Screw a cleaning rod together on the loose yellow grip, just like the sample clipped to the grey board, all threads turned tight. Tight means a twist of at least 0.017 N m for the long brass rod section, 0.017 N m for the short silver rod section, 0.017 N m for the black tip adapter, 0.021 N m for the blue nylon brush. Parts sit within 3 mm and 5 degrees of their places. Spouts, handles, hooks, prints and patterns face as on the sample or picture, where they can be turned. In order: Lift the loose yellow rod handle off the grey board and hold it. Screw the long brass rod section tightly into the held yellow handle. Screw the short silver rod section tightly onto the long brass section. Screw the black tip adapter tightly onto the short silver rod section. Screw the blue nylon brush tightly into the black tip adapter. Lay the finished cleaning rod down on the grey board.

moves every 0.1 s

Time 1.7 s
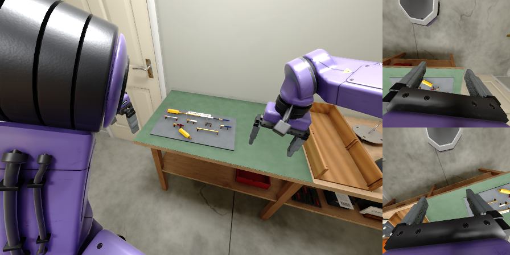C543 R558587323500600500409500542094e590522246 L440593351500600500409500542094e475511280 E525543

hold
Le495497499
Le487494497
Le481491495
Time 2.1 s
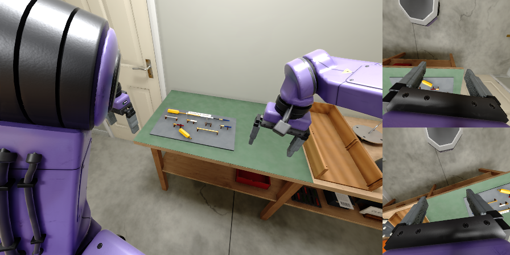C543 R558587323500600500409500542094e590522246 L440594351500600500409500542094e473511280 E525543

hold
hold
hold
hold
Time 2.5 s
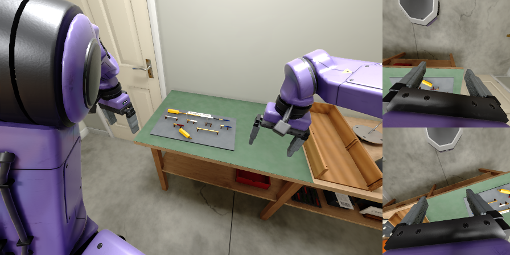C543 R558587323500600500409500542094e591522246 L440594351500600500409500542094e470509279 E525543

B501500501
B506500509
B514500521
L499501501 B523501535
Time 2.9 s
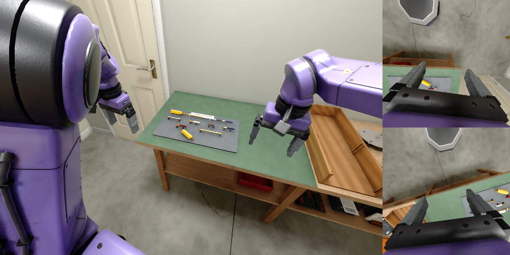C543 R558587324500600501409500542094e590522245 L440593351500600500409500542094e470509279 E525543

R499501504 B531501547
B539502558
R499501503 L499501502 B545503566
B549503573
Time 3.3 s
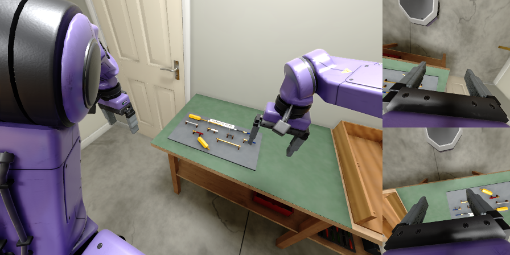C543 R558587323500600500409500542094e590522242 L439593351500600500409500542094e470509277 E525543

B551504576
R498500501 B553504578
L498500500 B553504578
B550504573
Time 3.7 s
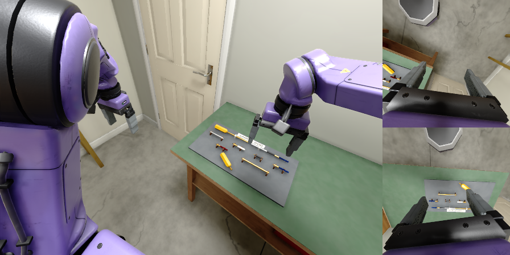C543 R557587323500600500409500542094e589522241 L439593351500600500409500542094e470509276 E525543

L499500500 B546503569
R499499498 B541503560
B535502551
L500499498 B528502540
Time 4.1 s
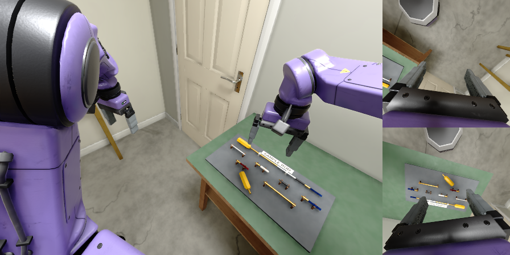C543 R557587323500600500409500542094e590522243 L439594351500600500409500542094e470509277 E525543

R501499497 B519501527
L501499498 B510501514
L502498498
R501498496
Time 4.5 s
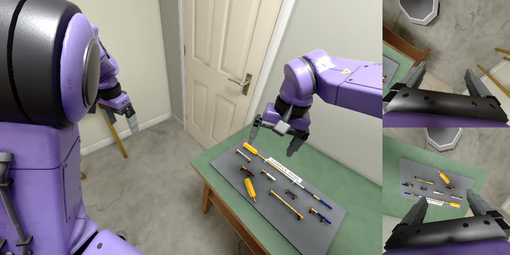C543 R558587323500600500409500542094e590522246 L440594351500600500409500542094e470509278 E525543

hold
hold
hold
hold
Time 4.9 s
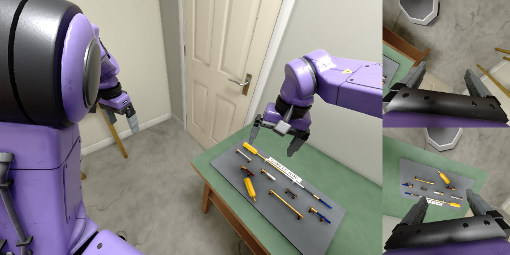C543 R558587323500600500409500542094e591522246 L440593351500600500409500542094e470509278 E525543

hold
hold
B500500500 E497500
E479502
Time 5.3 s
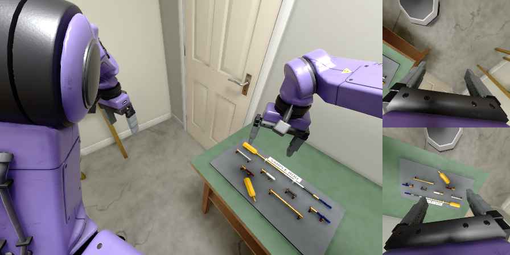C543 R557587324500600500409500541094e590522247 L439593351500600500409500542094e469509279 E525543

E448506
E414509
E390512
E385512
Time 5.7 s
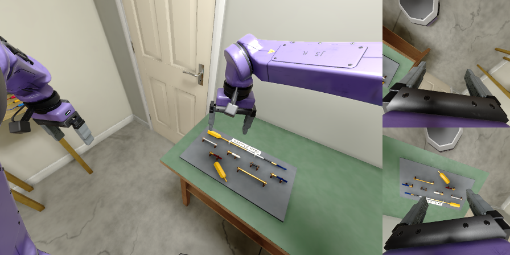C545 R522586337500600500400500508094e579521276 L402593323500600500400500508094e455508265 E505545

E400511
E432507
hold
hold
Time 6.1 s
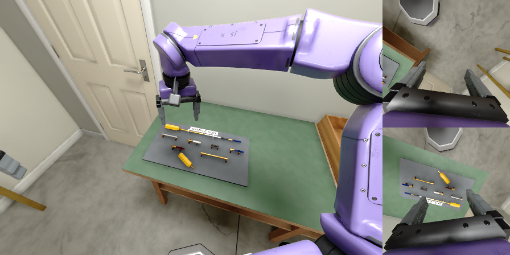C547 R490586339500600500402500479094e562521297 L379592291500600500402500479094e446508251 E488547

hold
hold
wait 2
R500503500500504500460 L503500502500495498460
R501506500500509500460 L508500505501488496460
